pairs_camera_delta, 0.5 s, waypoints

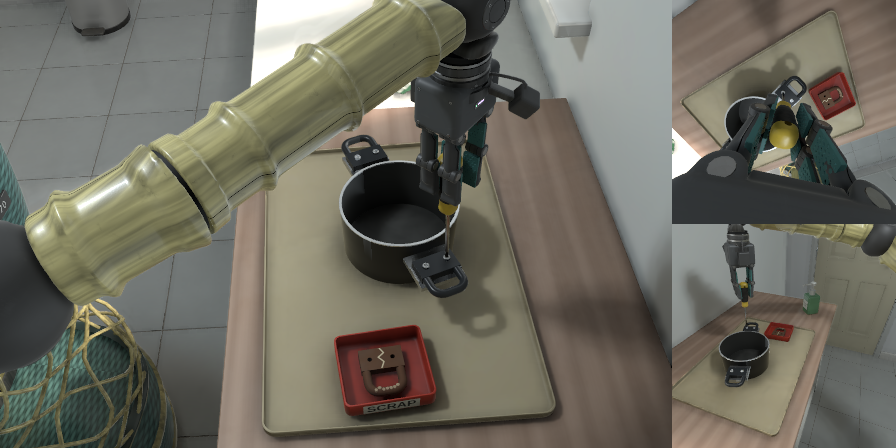R 133 -57 864, 6 68 73, -65 58 -49, 27. Camera 836, -5 -68 -73

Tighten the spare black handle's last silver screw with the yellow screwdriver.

position x=+0 y=+1 z=+4 rotation rx=+3.6 ry=+41.0 rz=+43.9 grip=-9
